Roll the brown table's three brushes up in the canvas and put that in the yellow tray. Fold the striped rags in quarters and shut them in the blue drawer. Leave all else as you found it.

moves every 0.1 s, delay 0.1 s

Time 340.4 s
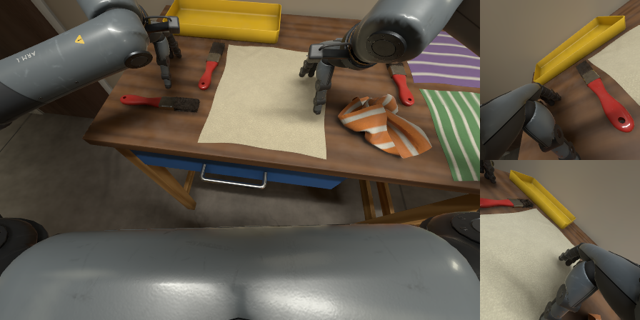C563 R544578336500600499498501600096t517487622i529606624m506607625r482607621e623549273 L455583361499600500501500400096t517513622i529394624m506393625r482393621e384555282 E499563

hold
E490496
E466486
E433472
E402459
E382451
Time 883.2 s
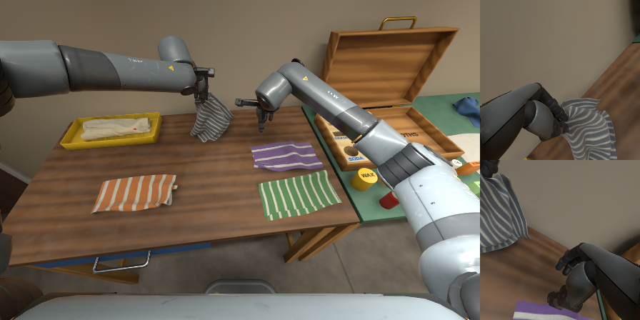C552 R523616386500600500515500599045t517516623i526577624m506577624r485577621e586575302 L466597401500600505490505401000t516466624i524450625m506450626r487452621e412526304 E500552

L498472486504494500500
L499473486505494500500
L500475486504495500500e491486488
L500480488503496500500e494489491
L500487492502497500500e496493494
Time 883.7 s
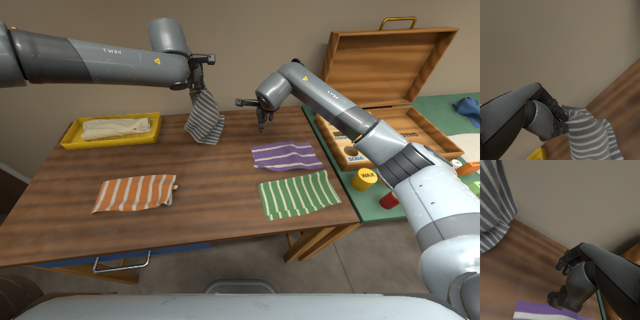C552 R523616386500600500515500599045t517516623i526577624m506577624r485577621e586575302 L466584394500599513501513401000t516466624i524450625m506450626r487452621e406520297 E500552

L500494497
hold
hold
hold
hold
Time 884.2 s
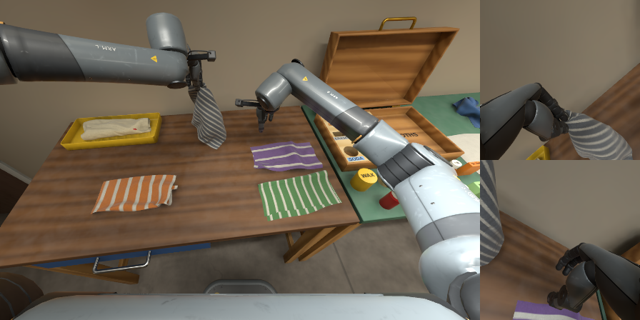C552 R523616386500600500516500599045t517516623i526577624m506577624r485577621e586575302 L466582394500599514502514401000t516466624i524450625m506450626r487452621e406519297 E500552

hold
hold
hold
hold
hold
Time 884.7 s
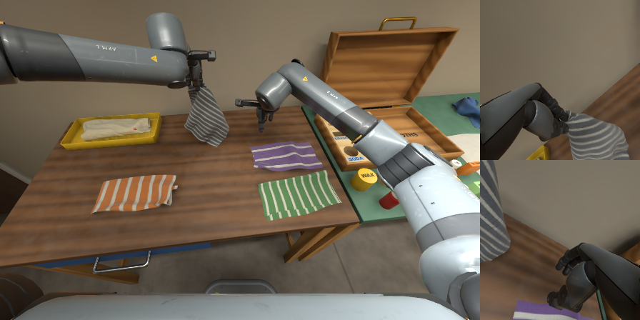C552 R523616386500600500515500599045t517516623i526577624m506577624r485577621e586575302 L466582394500599514502514401000t516466624i524450625m506450626r487452621e406519297 E500552

hold
hold
hold
hold
hold
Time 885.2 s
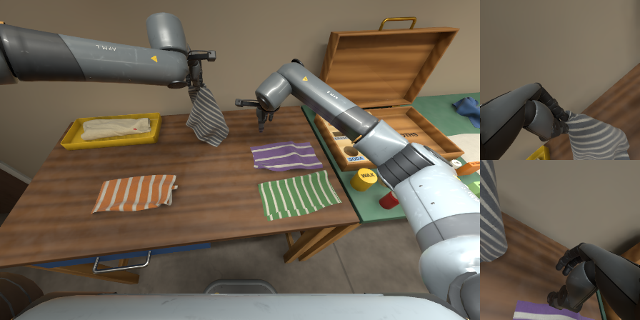C552 R523616386500600500515500599045t517516623i526577624m506577624r485577621e586575302 L466582394500599514502514401000t516466624i524450625m506450626r487452621e406519297 E500552

hold
hold
hold
hold
hold
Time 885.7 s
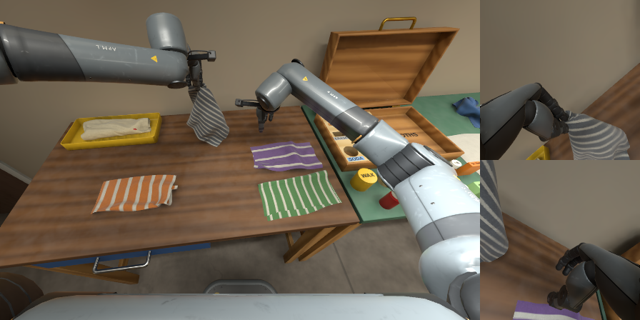C552 R523616386500600500515500599045t517516623i526577624m506577624r485577621e586575302 L466582394500599514502514401000t516466624i524450625m506450626r487452621e406519297 E500552

hold
hold
hold
hold
hold
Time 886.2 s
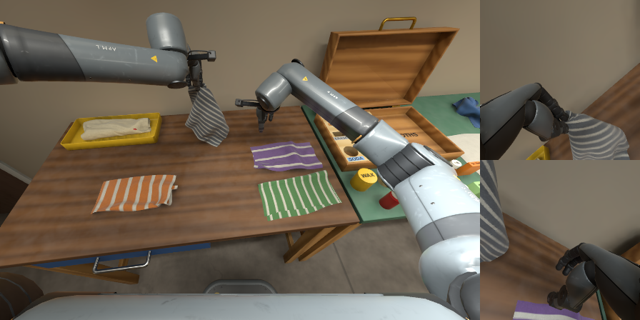C552 R523616386500600500515500599045t517516623i526577624m506577624r485577621e586575302 L466582394500599514502514401000t516466624i524450625m506450626r487452621e406519297 E500552

hold
hold
hold
hold
hold
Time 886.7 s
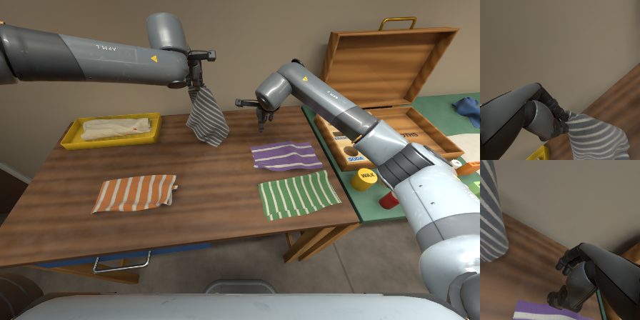C552 R523616386500600500515500599045t517516623i526577624m506577624r485577621e586575302 L466582394500599514502514401000t516466624i524450625m506450626r487452621e406519297 E500552

hold
hold
hold
hold
hold
hold
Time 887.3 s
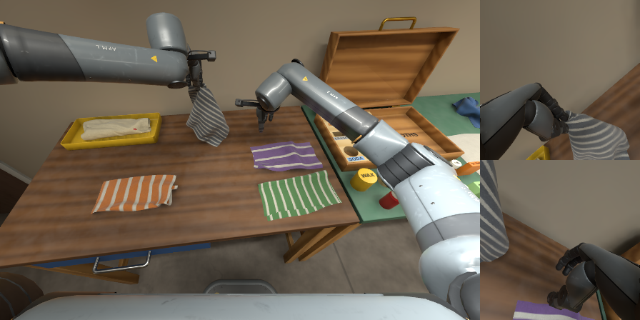C552 R523616386500600500515500599045t517516623i526577624m506577624r485577621e586575302 L466582394500599514502514401000t516466624i524450625m506450626r487452621e406519297 E500552

hold
R500498498500499503500t500498500i500502500m500502500r500502500 L497495497500504500500
R499495496500498507500t500492500i501507500m500508500r499508500 L494490494499508500500
R499493494501498511500 L490484491499512500500
R498492493501497513500 L488482488498514501500
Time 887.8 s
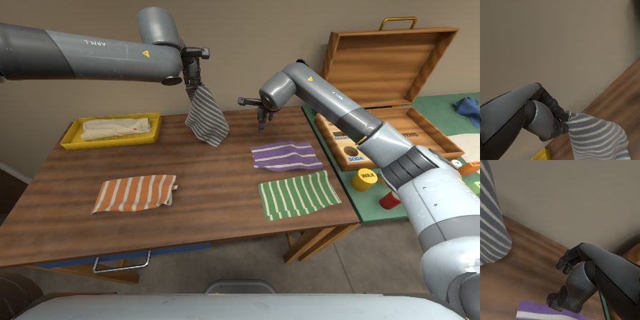C552 R522614384491600501513501599056t517511623i527583624m506584624r484584621e589576299 L463578391501599513491513401000t516466624i524450625m506450626r487452621e402518293 E500552

R497492492501496514500 L488482487497515501500
R496492492501497515500 L489481488497516501500
R495493493501497515500 L489483489498516500500
R494494494501496514500 L490484489498516500500
R493495493501496514500e506515487 L491485488498516501500
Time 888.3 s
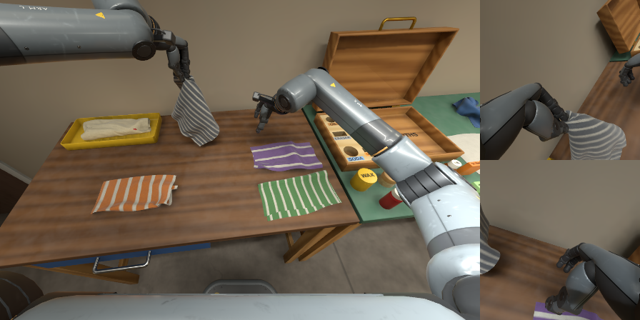C552 R519610380464593501506501600060t517509623i527584624m506585624r484585621e596581293 L457569385503600508462509408000t516466624i524450625m506450626r487452621e395516285 E500552

R494495493501497514500 L492486488498516501500e495497491
R493496494501497514500 L493487488498516501500e496497493
R491496494500497514500 L494487488498517502500
R490497494499497515500 L494489488498517502500
R488496494499497515500 L494489488498516501500
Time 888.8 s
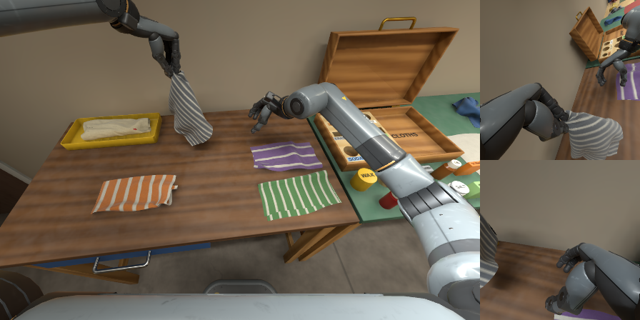C552 R513607377441581499500501600060t517509623i527584624m506585624r484585621e597589286 L454562378503600504436505424000t516466624i524450625m506450626r487452621e392515281 E500552

R487497494499497514500 L494489488499516501500
R486497494500497514500 L495489487499516501500
R485498494500497514500 L496490487499516502500
R484498495499497514500 L496491487499516502500
R483498495499497515500 L496492488498516501500
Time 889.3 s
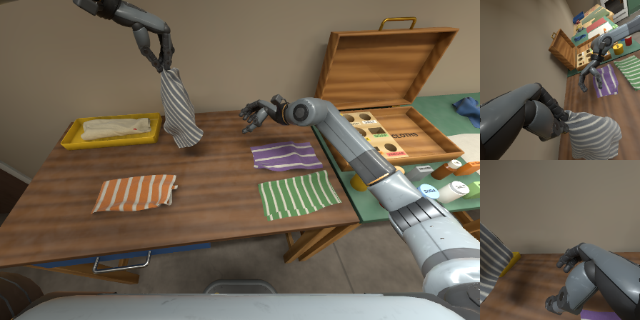C552 R505605374422562494494501600060t517509623i527584624m506585624r484585621e594597282 L451556371501600502416502446000t516466624i524449625m506450626r487452621e391517280 E500552

R482499494499497514500e483520492 L497493488498516501500
R485500496500497511500 L499494490499513501500e503497502
R490500497500498508500 L499496494499508501500
R496499498 L500498497499504501500
hold
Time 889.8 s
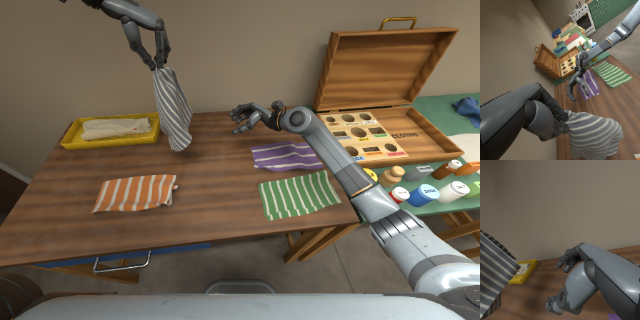C552 R498604372412547491489500599060t517509623i527584624m506585624r484585621e587603279 L450553367500600500407500464000t516466624i524449625m506450626r487452621e392516281 E500552

L500500500
hold
hold
hold
hold
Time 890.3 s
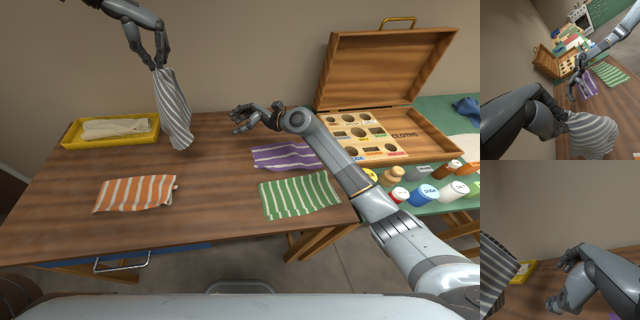C552 R498604372412547491489500599060t517509623i527584624m506585624r484585621e587603279 L450553367500600500407500464000t516466624i524449625m506450626r487452621e392516281 E500552

hold
hold
hold
hold
hold
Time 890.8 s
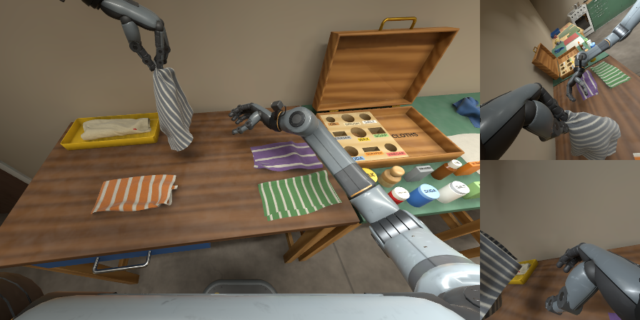C552 R498604372412547491489500599060t517509623i527584624m506585624r484585621e587603279 L450553367500600500407500464000t516466624i524449625m506450626r487452621e392516281 E500552

hold
hold
hold
hold
hold
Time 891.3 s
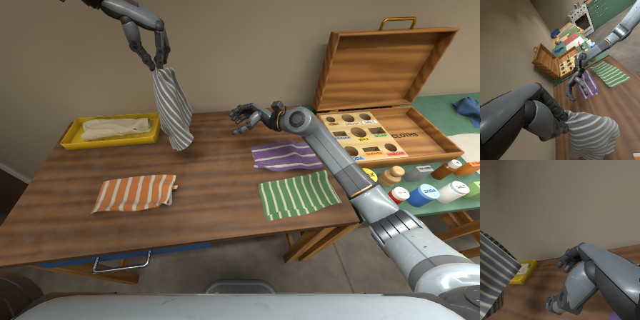C552 R498604372412547491489500599060t517509623i527584624m506585624r484585621e587603279 L450553367500600500407500464000t516466624i524449625m506450626r487452621e392516281 E500552

hold
hold
hold
hold
hold
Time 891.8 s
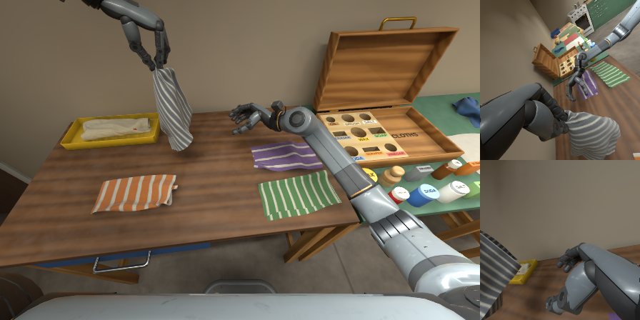C552 R498604372412547491489500599060t517509623i527584624m506585624r484585621e587603279 L450553367500600500407500464000t516466624i524449625m506450626r487452621e392516281 E500552

hold
hold
hold
hold
R498498498500499501500 L501500498500503500500
R496495496500497501500 L501500495500507500500
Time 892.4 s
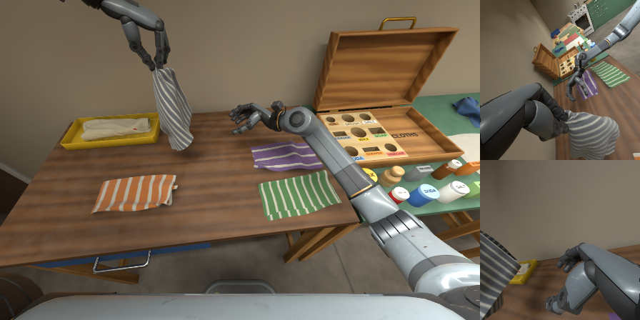C552 R498604372412547490489500599060t517509623i527584624m506585624r484585621e587603279 L450553367500600500406500465000t516466624i524449625m506450626r487452621e392516281 E500552

R494493493500496501500 L502500492500510500500
R493491492499495502500 L502499491500512500500
R493490491499495502500 L502499491500513500500
R494490492499495502500 L503500491500514500500
R493490492499494502500 L503500491500514500500
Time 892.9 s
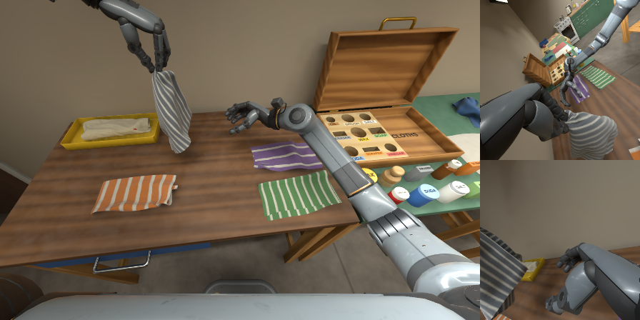C552 R494599368412544483481501598060t517509623i527584624m506585624r484585621e586603280 L451553363500600500401500485000t516466624i524449625m506450626r487452621e393517283 E500552

R493490492500494502500 L503500490500513500500
R493491491500495502500 L502500490500513500500
R493490491499495502500 L502500490499513500500
R493490491499495502500 L502500491499513500500e505498504
R493491491500495502500 L503500491500514500500
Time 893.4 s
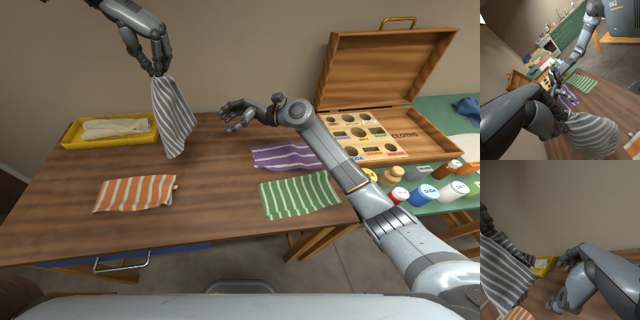C552 R490594363413541473471501596060t517509623i527584624m506585624r484585621e585603282 L452553357500600500401500511000t516466624i524449625m506450626r487452621e394518285 E500552

R493491491500494502500 L503500491500514500500
R493490492499494502500 L502500491500513500500
R493490492499495502500 L502500491500513500500
R493490491499495502500 L502500490500513500500
R493490491499495502500 L502500490500513500500
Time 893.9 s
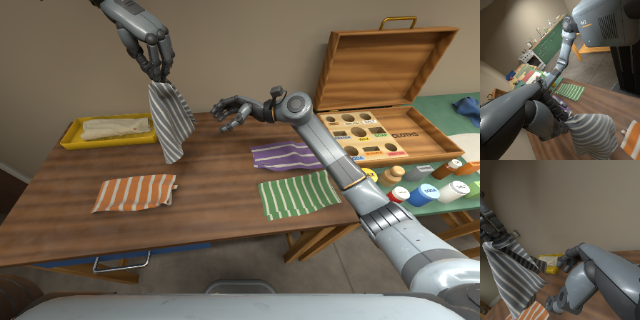C552 R487588358414537464462501592060t517509623i527584624m506585624r484585621e583602284 L454553352500600500407500536000t516466624i524450625m506450626r487452621e396518287 E500552

R493491492500495502500 L503499491500513500500
R494493493500496502500 L502499493500511501500
R496495495500497501500 L501500495499507501500
R498497498500498501500 L501500497499503500500
L500500499
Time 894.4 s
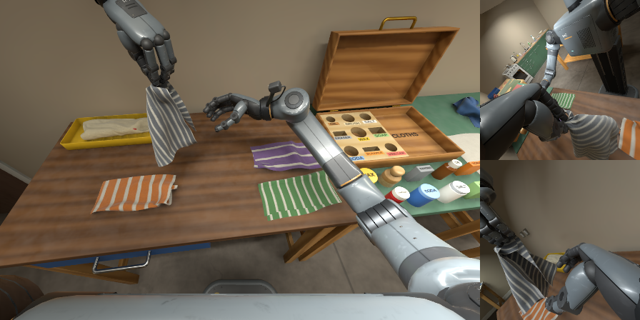C552 R483584354416535457455500589060t517509623i527584624m506585624r484585621e581602285 L454553348500600500415500553000t516466624i524450625m506450626r487452621e397519288 E500552

hold
L500500500500500500500
hold
hold
R501500499
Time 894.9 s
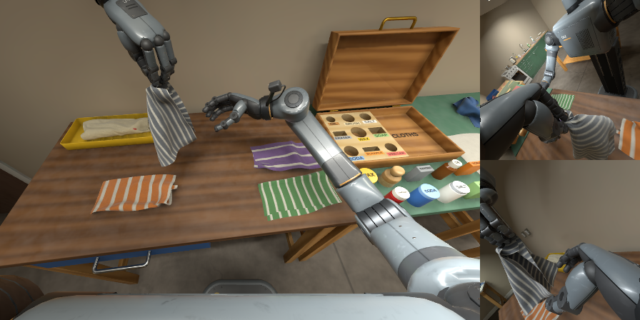C552 R483584354416534457454500589060t517509623i527584624m506585624r484585621e581602285 L454553348500600500415500553000t516466624i524450625m506450626r487452621e397519288 E500552

hold
R501500500
hold
hold
hold
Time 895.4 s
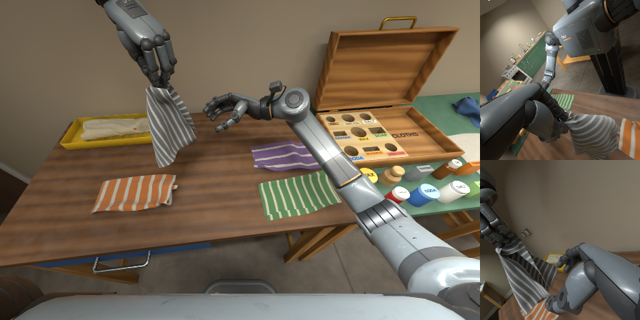C552 R484584354416534457454500589060t517509623i527584624m506585624r484585621e581602285 L454553348500600500415500553000t516466624i524450625m506450626r487452621e397519288 E500552

hold
hold
hold
hold
hold
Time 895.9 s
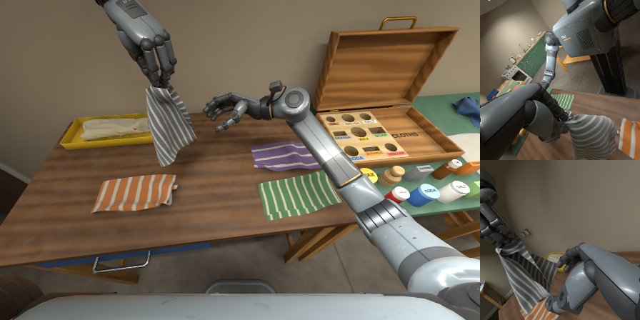C552 R484584354416534457454500589060t517509623i527584624m506585624r484585621e581602285 L454553348500600500415500553000t516466624i524450625m506450626r487452621e397519288 E500552

hold
hold
hold
hold
hold
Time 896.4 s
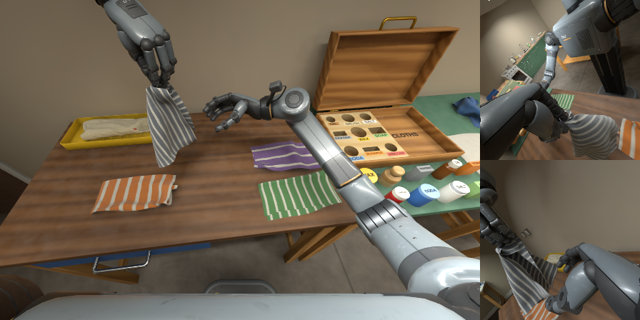C552 R484584354416534457454500589060t517509623i527584624m506585624r484585621e581602285 L454553348500600500415500553000t516466624i524450625m506450626r487452621e397519288 E500552

hold
hold
hold
hold
hold
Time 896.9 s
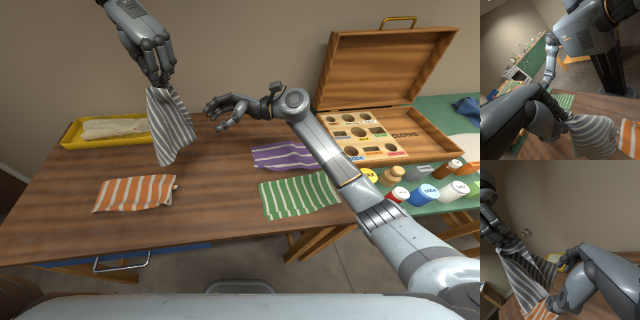C552 R484584354416534457454500589060t517509623i527584624m506585624r484585621e581602285 L454553348500600500415500553000t516466624i524450625m506450626r487452621e397519288 E500552

hold
hold
hold
hold
hold
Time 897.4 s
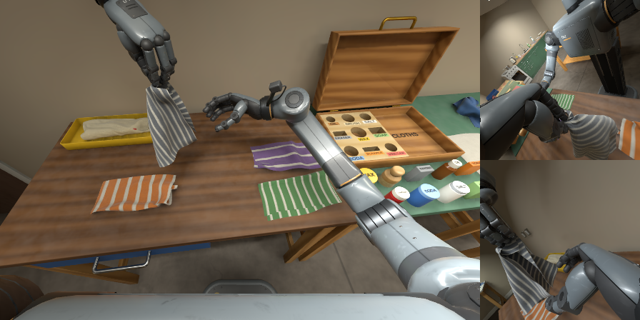C552 R484584354416534457454500589060t517509623i527584624m506585624r484585621e581602285 L454553348500600500415500553000t516466624i524450625m506450626r487452621e397519288 E500552

hold
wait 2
R498501498t500506500i499495500m500496500r500495500
R496502495t500512500i499489500m500490500r501490500
R494503493i499489500m500488500r501488500
R493504492t500504500i500495500m500495500r500495500
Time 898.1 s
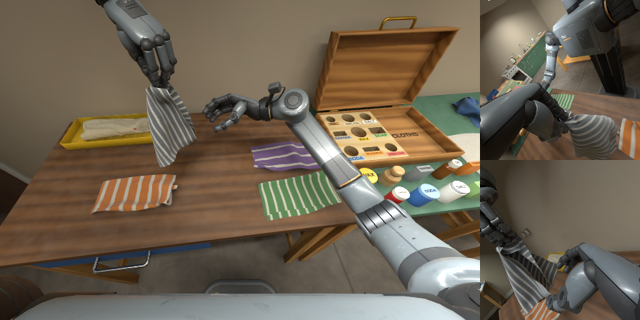C552 R483585353416534457454500589045t517516623i526577624m506579624r485578621e581603284 L454553348500600500415500553000t516466624i524450625m506450626r487452621e397519288 E500552

R492505491t500502500i500498500m500496500r500496500
R492505491i500499500m500500501
R492505491t501508499i500495500m500498500
R492504491t500499500i500501500m500501500
R492504491t500506499i500497499m500497499
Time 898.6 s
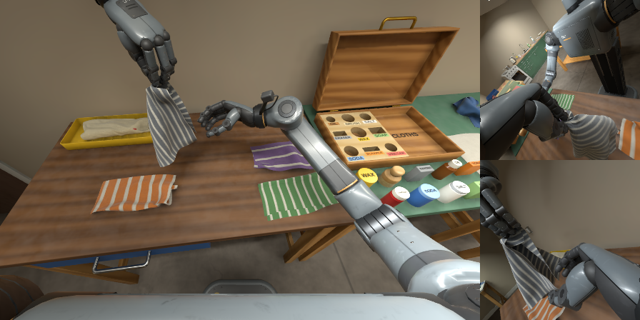C552 R478588348416534457454500589033t517523623i526571624m506573624r485572621e580605282 L454553348500600500415500553000t516466624i524450625m506450626r487452621e397519288 E500552

R492505492t499498500i500502500m500499500
R494504493
R496502495t500497501
hold
hold
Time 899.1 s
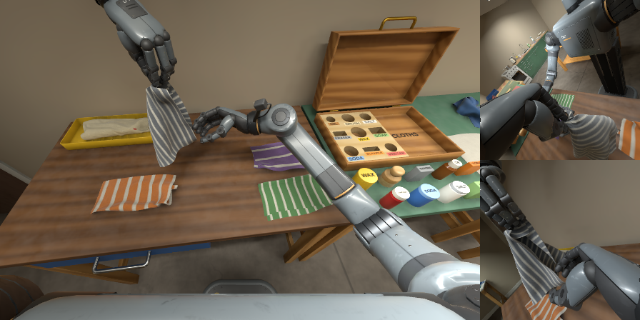C552 R475590344416534457454500589035t517521623i526573624m506572624r485572621e580606281 L454553348500600500415500553000t516466624i524450625m506450626r487452621e397519288 E500552

R500500500
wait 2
R498500499
R496500497
R494501496
R493501495
R493501495
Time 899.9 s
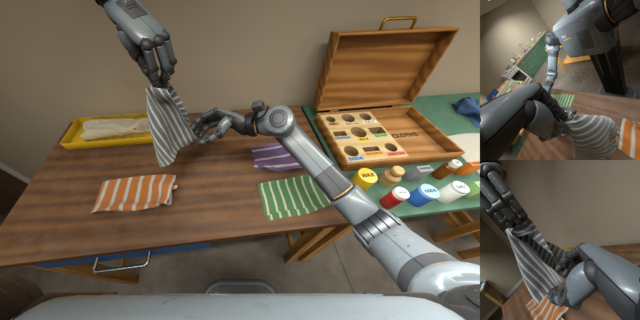C552 R473590343416534457454500589036t517521624i526573624m506572624r485572621e579606281 L454553348500600500415500553000t516466624i524450625m506450626r487452621e397519288 E500552

R493501495
R492501495
R492501496
R494501496
R496501497
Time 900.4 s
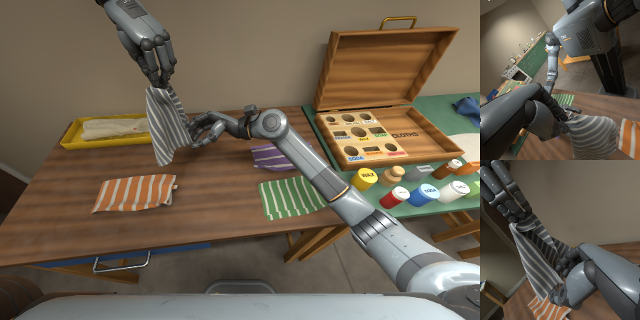C552 R469591341416534457454500589036t517521624i526573624m506572624r485572621e578607281 L454553348500600500415500553000t516466624i524450625m506450626r487452621e397519288 E500552

hold
hold
hold
hold
R498500499
R497499498
